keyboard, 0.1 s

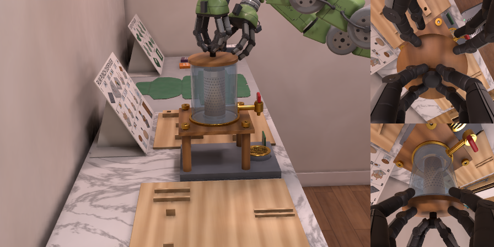R 118 346 1545, -44 78 -44, 70 0 -71, 55, tips 19 -36 146, 18 35 146, -18 35 146, -18 -35 147. L 68 318 1494, 0 100 0, 81 0 -59, 11, tips 19 13 147, 18 -14 147, -18 -13 147, -18 14 147. Base. Camera 697, -1 35 94, 100 4 0

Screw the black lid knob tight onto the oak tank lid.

L> f1 e7 x11 thumb 0 1 0 index 0 -1 1 middle 0 -2 1 ring 0 1 1
